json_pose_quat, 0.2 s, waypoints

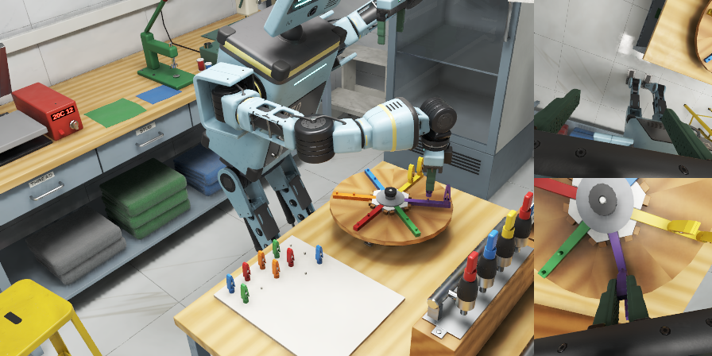R 584 -89 149, -1 0 -100, -40 92 0, 12. L 276 256 399, 0 0 -100, 0 -100 0, 110. Base. Camera 1044 -1263 1023, -55 62 -56, 78 61 -8
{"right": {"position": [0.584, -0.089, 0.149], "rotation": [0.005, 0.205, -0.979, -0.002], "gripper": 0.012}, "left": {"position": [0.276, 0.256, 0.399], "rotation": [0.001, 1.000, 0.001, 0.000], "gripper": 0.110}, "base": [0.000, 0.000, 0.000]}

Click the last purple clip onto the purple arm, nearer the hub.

{"right": {"position": [0.584, -0.090, 0.134], "gripper": 0.000}, "left": {"position": [0.276, 0.257, 0.400]}}
